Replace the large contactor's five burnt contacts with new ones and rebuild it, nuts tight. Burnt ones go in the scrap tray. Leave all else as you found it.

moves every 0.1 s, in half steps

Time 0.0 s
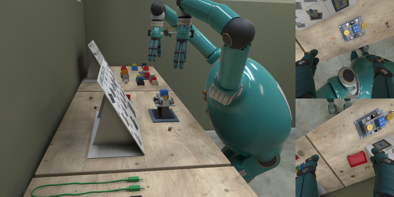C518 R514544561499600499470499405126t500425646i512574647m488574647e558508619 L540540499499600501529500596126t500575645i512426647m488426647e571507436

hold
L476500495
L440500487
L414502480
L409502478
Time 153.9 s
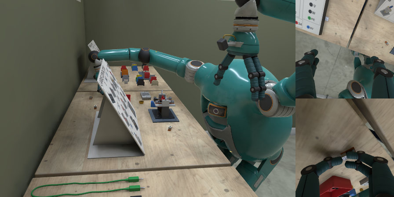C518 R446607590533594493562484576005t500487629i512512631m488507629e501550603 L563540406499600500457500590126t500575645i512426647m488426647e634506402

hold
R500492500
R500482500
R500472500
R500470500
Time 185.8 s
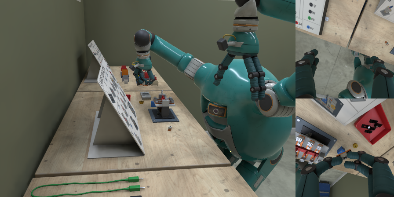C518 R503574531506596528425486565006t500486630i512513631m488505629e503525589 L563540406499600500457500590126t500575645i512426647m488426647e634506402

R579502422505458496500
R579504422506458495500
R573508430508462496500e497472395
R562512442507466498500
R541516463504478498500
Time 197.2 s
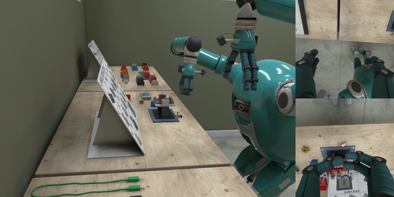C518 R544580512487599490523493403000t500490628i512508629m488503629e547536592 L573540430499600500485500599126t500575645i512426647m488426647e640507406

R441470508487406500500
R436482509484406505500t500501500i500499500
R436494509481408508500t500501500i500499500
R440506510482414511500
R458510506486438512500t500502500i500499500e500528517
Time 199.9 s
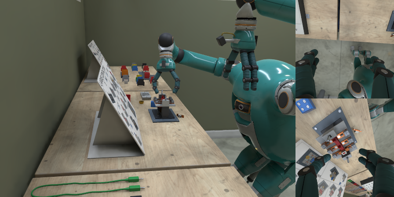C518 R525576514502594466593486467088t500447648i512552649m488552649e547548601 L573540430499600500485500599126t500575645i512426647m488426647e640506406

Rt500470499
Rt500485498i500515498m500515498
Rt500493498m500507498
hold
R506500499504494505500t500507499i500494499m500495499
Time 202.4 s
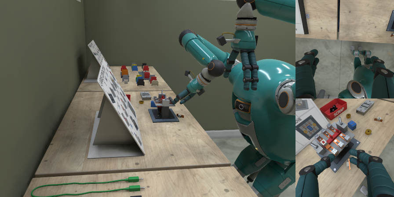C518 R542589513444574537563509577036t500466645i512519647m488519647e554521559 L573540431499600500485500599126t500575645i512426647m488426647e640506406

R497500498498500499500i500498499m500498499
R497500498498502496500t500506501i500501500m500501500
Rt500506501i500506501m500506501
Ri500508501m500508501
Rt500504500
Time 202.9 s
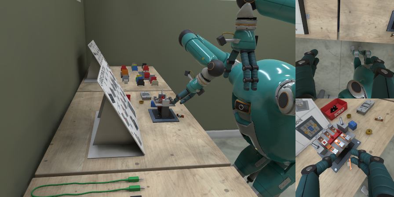C518 R541588512444575536563510577036t500470646i512523647m488523647e554521560 L573540430499600500485500599126t500575645i512426647m488426647e640506406

R504500501t500497500i500510500m500510500
R509492502t500487500i500517500m500516500
R515488504498500493500t500476499i500523500m500523500
R521488506493500482500t500473499i500522500m500522500
R524492508489500474500t500485499
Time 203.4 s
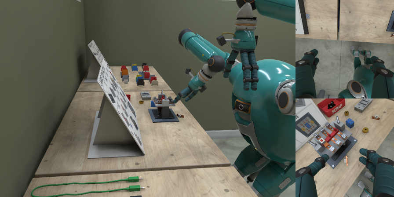C518 R545586513451580534564506577083t500447646i512547647m488547647e554520562 L573540430499600500485500599126t500575645i512426647m488426647e640506406

R523498513487498470500t500496499
R520504513487498470500t500502500i500503499
R518512513487500470500
R512518511487500470500
R503522512489498472500
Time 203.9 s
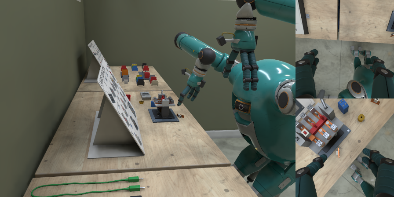C518 R550589516475594523563498578088t500447645i512552646m488552647e550525575 L573540430499600500485500599126t500575645i512426647m488426647e640506406

R499524512488498473500e489526544
R499524512488498473500
R497524510490498477500
R497524510494500485500 L500502500
R498520509496500492500
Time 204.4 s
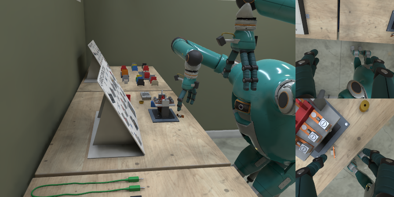C518 R550596519493599514561493579088t500447645i512552646m488552647e548532585 L573540430499600500485500599126t500575645i512426647m488426647e640506406

hold
hold
R500500500
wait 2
R497516498
R496530495
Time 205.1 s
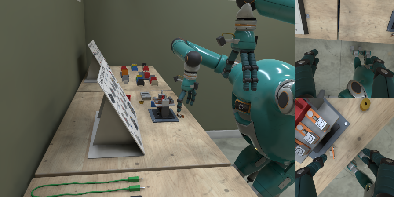C518 R550598519494599513561493579088t500447645i512552646m488552647e547534586 L573540430499600500485500599126t500575645i512426647m488426647e640506406

R498532496
R500526500
R502518501
R505510504
R505506506
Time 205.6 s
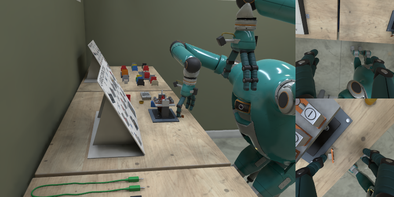C518 R550603519493599513561494579089t500446645i512552646m488552647e546537585 L573540430499600500485500599126t500575645i512426647m488426647e640506406

R504506508501500498500
R504504508
R504500508t500503501
R505496506
R504494505e504488501
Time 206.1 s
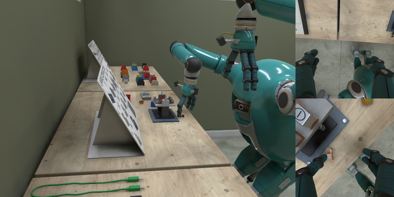C518 R551603521494599513561493579088t500447646i512552646m488552647e546537587 L573541430499600500485500599126t500575645i512426647m488426647e640506406

R504494505
R504494505t500499500
R504494505
R504494505
R505496506
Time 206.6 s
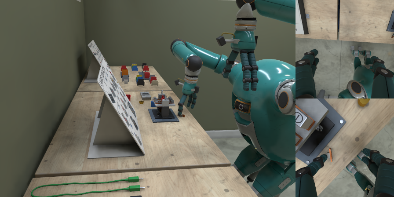C518 R552602522494599514561493579088t500447646i512552646m488552647e547535588 L573541430499600500485500599126t500575645i512426647m488426647e640506406

R505498506
R505498506
R505496506
R504490505
R502480501
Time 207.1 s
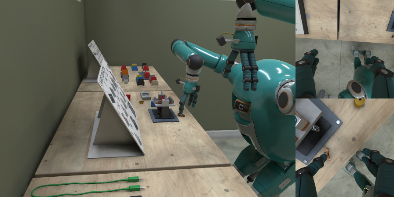C518 R553600524494599514561493579088t500447646i512552646m488552647e548534590 L573541430499600500485500599126t500575645i512426647m488426647e640506406

R502470501
R500466503
R500476503
hold
hold
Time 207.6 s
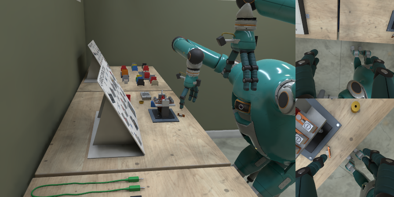C518 R554594524494599514561493579088t500447646i512552646m488552647e549531591 L573541430499600500485500599126t500575645i512426647m488426647e640506406

hold
hold
R496504492508500499500t500508500i500491500m500492500
R494506485516502499500t500502500i500498500m500499500
R492508481518502499500t500505500i500496500m500497500
R492508484518502499500t500504499i500495500m500496499
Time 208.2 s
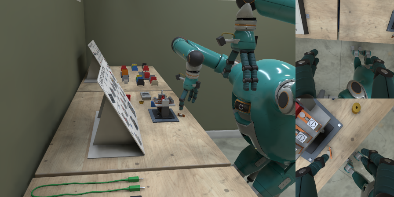C518 R552595522495597523562485577081t500451646i512548646m488549647e548532583 L573541430499600500485500599126t500575645i512426647m488426647e640506406

R492508487517502500500t500507499
R492508487517502500500t500502500i500495500m500495500
R491508486518502499500t500501500i500496500m500495500e502496451
R492508484518502499500t500501500
R492508484517502500500t500502500
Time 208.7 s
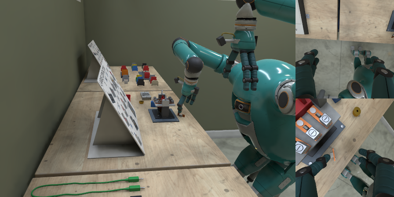C518 R550597518496592539563472572070t500455645i512542646m488542646e547532569 L573540430499600500485500599126t500575645i512426647m488426647e640506406

R492510487516502499500t500503500i500498500m500498500e507496455
R496516492510500500500t500506500i500495500m500495500e507494468
R500520497t500501500i500500501m500500501e504496485
R502518504500500500500i500501500m500501500e501498498
R502510507e499500504
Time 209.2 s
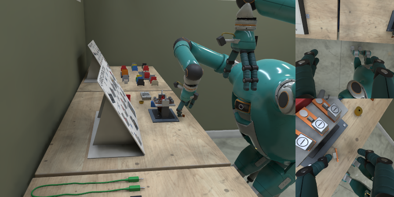C518 R550601517497589546563466570064t500459645i512540647m488540647e548531562 L573540430499600500485500599126t500575645i512426647m488426647e640506406

R506504509t500499500
R509502512
R509502512
R507500510
R507498508
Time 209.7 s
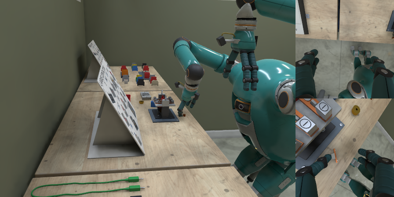C518 R551602519497589546563467570066t500458645i512541647m488541646e548531565 L573541430499600500485500599126t500575645i512426647m488426647e640506406

R504496505
R502494504
R502492504
R504492505
R504494505
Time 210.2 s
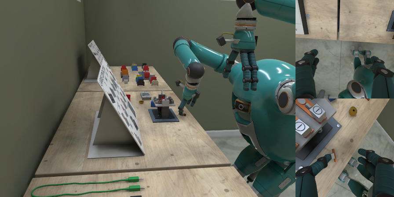C518 R552600521497589546563466570066t500458645i512541647m488541646e548530566 L573541430499600500485500599126t500575645i512426647m488426647e640506406

R504496505
R504496505
R505496506
R505496506
R505498506
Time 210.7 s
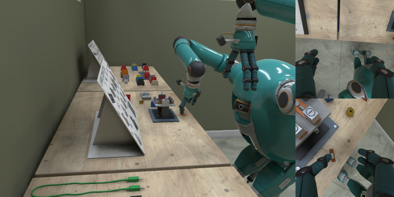C518 R553599522497589546563466570066t500458645i512541647m488541646e548529568 L573541430499600500485500599126t500575645i512426647m488426647e640506406

R504496505
R500488500
R496480495
R496470495
R498466496
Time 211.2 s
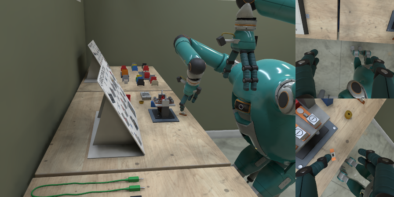C518 R553595522497589546563466570066t500458645i512541647m488541646e549528569 L573541430499600500485500599126t500575645i512426647m488426647e640506406

R498476499e508484499
R498492499
hold
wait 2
Rt500499501i500502501m500502501
Rt500491502i500510502m500510502
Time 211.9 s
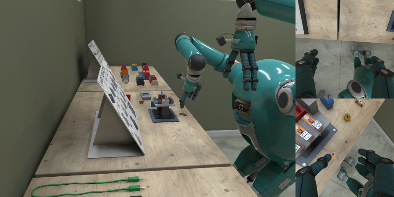C518 R553592522497589546563466570067t500457645i512541647m488541647e550526568 L573540430499600500485500599126t500575645i512426647m488426647e640506406

Rt500481503i500519502m500517502
Rt500472500i500528500m500527500
Ri500521499m500520499
Rt500485498
Rt500493498i500507498m500508498
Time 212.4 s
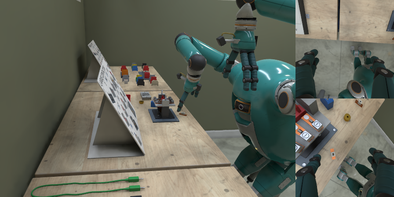C518 R553592522497589546563466570123t500428647i512569648m488568648e550526568 L573540430499600500485500599126t500575645i512426647m488426647e640506406

Rt500499500m500506499
Rt500498499
Rt500507500i500492500m500491500
Rt500511499i500488500m500488500
Rt500511500i500489500m500489500
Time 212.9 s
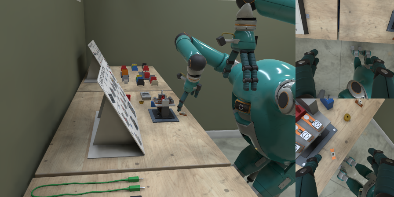C518 R553592522497589546563466570112t500434646i512564647m488564647e550526568 L573541430499600500485500599126t500575645i512426647m488426647e640506406

Rt500509499i500490499m500490499
Rt500507500i500489500m500489500
Rt500506500i500489500m500489500
Rt500506500i500488500m500488500
Rt500507500i500489497m500489497
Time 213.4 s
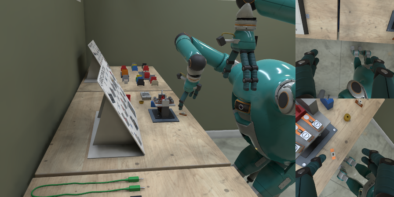C518 R553592522497589546563466570087t500445646i512548647m488548647e550526568 L573541430499600500485500599126t500575645i512426647m488426647e640506406

Rt500507500i500489493m500489493
Rt500508500i500488487m500488487
Rt500508498i500488487m500488487
Rt500509494i500489490m500489490
Rt500509491i500489495m500489495
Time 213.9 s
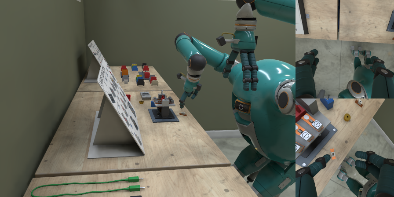C518 R553592522497589546563466570055t500457643i512530631m488530632e550526568 L573541430499600500485500599126t500575645i512426647m488426647e640506406

Rt500510488i500490498m500490498
Rt500512489i500489500m500489500
Rt500510492i500495500m500495500
Rt500508496i500495500m500495500
Rt500506499
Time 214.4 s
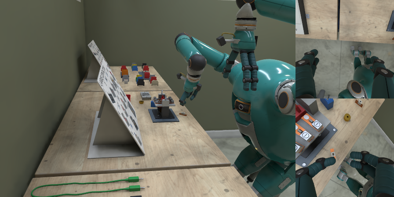C518 R553592522497589546563466570030t500472629i512519631m488519631e550526568 L573541430499600500485500599126t500575645i512426647m488426647e640506406

Rt500505500
Rt500507500
Rt500506500m500499500
Rt500505500
Rt500500499i500499500m500499500
Rt500502499i500497499m500497499
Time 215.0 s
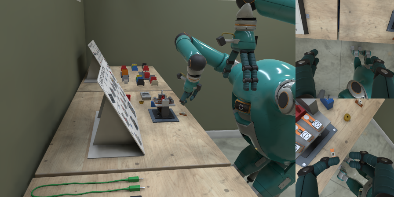C518 R553592522497589546563466570020t500480629i512517630m488516630e550526568 L573541430499600500485500599126t500575645i512426647m488426647e640506406

Rt500501500i500499500m500499500
Rt500503499i500498499m500498499
Rt500501500i500501500m500501500
hold
Rt500500501
R497496498490518510500
R492488497471552528500
R489486494458578539500e515468566
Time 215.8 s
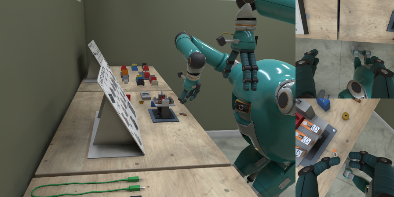C518 R552591521496592538577479560017t500482629i512517630m488516630e551524573 L573541430499600500485500599126t500575645i512426647m488426647e640506406

R486490492452588537500e517472570
R486502492451590528500e516484572
R489512494450592523500e514494574
R491518498448592516500e515502576
R494520498447592507500e515508576
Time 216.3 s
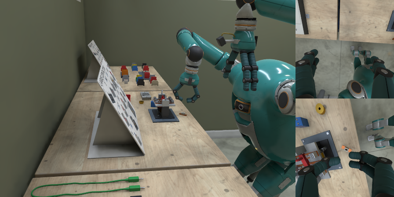C518 R549592519487599500597513481017t500482630i512517630m488516630e555520592 L573541430499600500485500599126t500575645i512426647m488426647e640506406

R494522498446592499500e514516574
R496524499445592493500
R497524500452576491500
R500524500468550493500
R500520500484526495500
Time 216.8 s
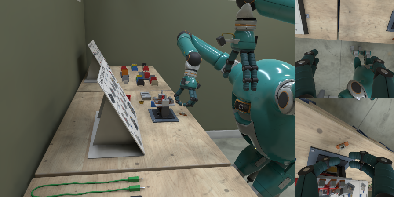C518 R548598518480593469560487421017t500482630i512517630m488516630e558526609 L573540430499600500485500599126t500575645i512426647m488426647e640506406

hold
R500502500498502499500
hold
hold
hold
R496520502
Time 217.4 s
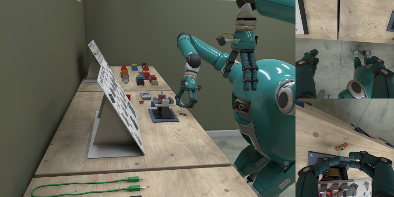C518 R548599518479592467557484419017t500482630i512517630m488516630e558527609 L573541430499600500485500599126t500575645i512426647m488426647e640506406

R496540502
R499540502500502500500e490510493
R499526502
R500512500500500500500
hold
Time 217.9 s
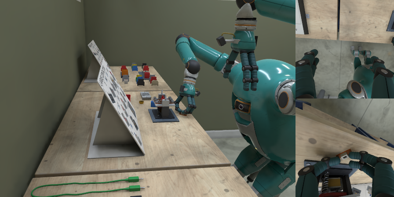C518 R547607518479592467556484419017t500482630i512517630m488516630e556529608 L573541430499600500485500599126t500575645i512426647m488426647e640506406

hold
Rt500505500i500496500m500496500
hold
Rt500505500i500496500m500495500
Rt500504500i500496500m500495500
Rt500499500i500500501m500495500
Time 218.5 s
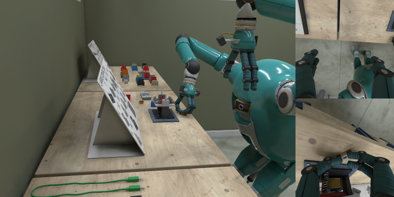C518 R547607518479592467556484419009t500486630i512514631m488512630e556529608 L573540430499600500485500599126t500575645i512426647m488426647e640506406

Rm500495500
Rm500495500
Rm500495501
Rt500502499i500498499m500500499
Rt500505498i500496498m500500499
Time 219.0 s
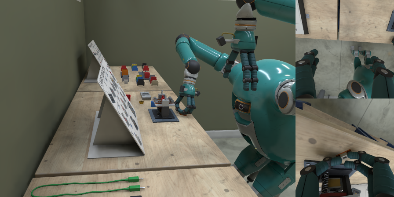C518 R547607518479592467556484419007t500485630i512514631m488505631e556529608 L573541430499600500485500599126t500575645i512426647m488426647e640506406

Rm500500498
hold
Ri500496498
R500492500i500495498
R500484500
R500474500
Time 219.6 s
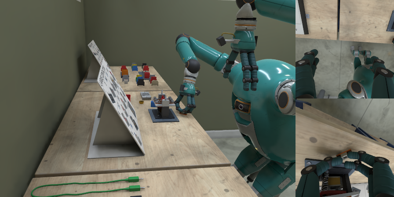C518 R547605518479592467556484419005t500487629i512514631m488506629e557529609 L573541430499600500485500599126t500575645i512426647m488426647e640506406

R500468500
R500478500
hold
hold
R493462500503484500500
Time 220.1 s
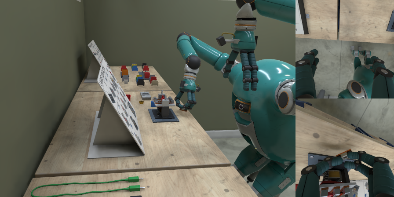C518 R547601518479592467556484419005t500487630i512513631m488506629e558527609 L573541430499600500485500599126t500575645i512426647m488426647e640506406

R488424499504466498500
R481402496501454498500
R469402494501448498500e508492506
R442422491501444498500e491502488
R418452486498444499500e475516471
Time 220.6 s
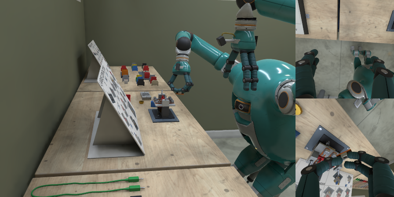C518 R540578517495593463584484448005t500487630i512513631m488506629e560525611 L573540430499600500485500599126t500575645i512426647m488426647e640506406

R409484484496448499500e465528461
R415506486494454501500e465534461
R446520492496472502500
R481524498499490502500
R498516499
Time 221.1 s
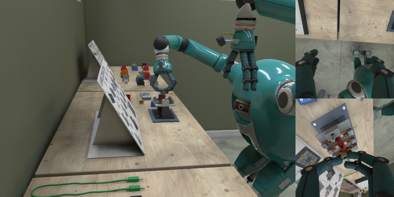C518 R523579514508592461596483478005t500487630i512513631m488505629e553532604 L573541430499600500485500599126t500575645i512426647m488426647e640506406

R500506500499500502500
hold
hold
hold
R500508500502500501500
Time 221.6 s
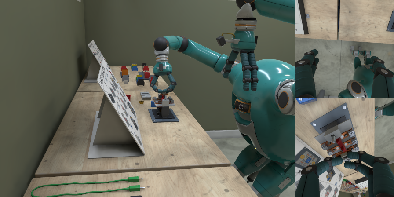C518 R523580514507592461596483478005t500487630i512513631m488505629e553532604 L573540430499600500485500599126t500575645i512426647m488426647e640506406

R498516499503502502500
R498518499
R500514500
R499512502
R499512502
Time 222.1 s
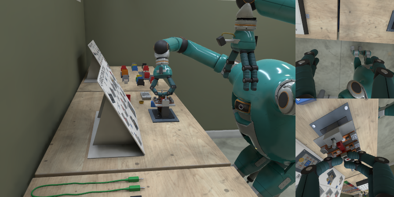C518 R523584514506592462596484477005t500487630i512513631m488505629e552533604 L573540430499600500485500599126t500575645i512426647m488426647e640506406

R500514500
R500512500
R500508500
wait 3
Rt500502499i500498499
Rt500499500i500499500
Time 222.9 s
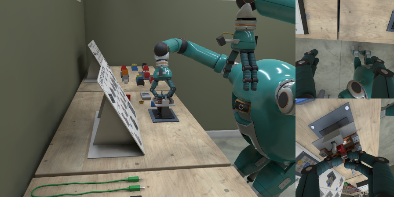C518 R523586514506592462596484477005t500487630i512513631m488505629e552535604 L573541430499600500485500599126t500575645i512426647m488426647e640506406

Rt500498500i500502500m500502500
Rt500497500i500503500m500503500
Rt500496500i500505500m500505500
Ri500503500m500508501
Ri500501500m500508501
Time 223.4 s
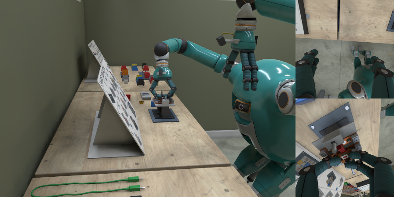C518 R523586514506592462596484477013t500483630i512517631m488510629e552535604 L573541430499600500485500599126t500575645i512426647m488426647e640506406

hold
hold
Rm500502501
hold
hold
R500478500i500500499m500501500
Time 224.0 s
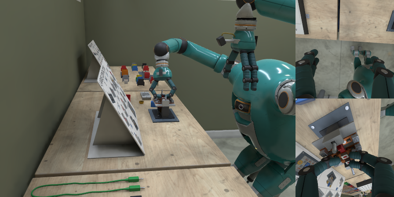C518 R523586514506592462596484477017t500482630i512517631m488516631e552535604 L573541430499600500485500599126t500575645i512426647m488426647e640506406

R500458503e508478499
R503450522500496500500
R505456549502494501500
R506468575502492501500
R510482590501490498500
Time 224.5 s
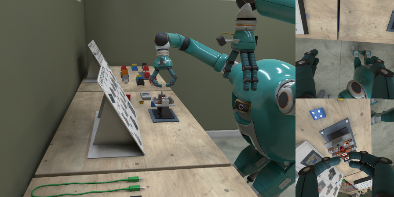C518 R524575526507593463597485481018t500482630i512517630m488517630e557531611 L573541430499600500485500599126t500575645i512426647m488426647e640506406

R511496598501490498500e540508570
R511504598500490500500e545508569
R512516597500490500500e544514564
R512532594501490498500e542522560
R509544587501490498500e540524553
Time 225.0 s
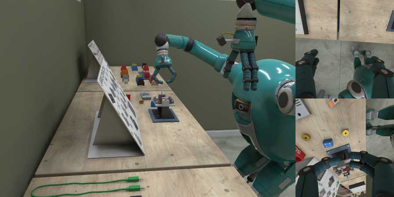C518 R527579552510592463598485490018t500482630i512517630m488517630e568535629 L573540430499600500485500599126t500575645i512426647m488426647e640506406

R509552584501490498500e539520545
R508556582503490500500
R509556577502490501500
R509554567500490500500
R506548552500492500500
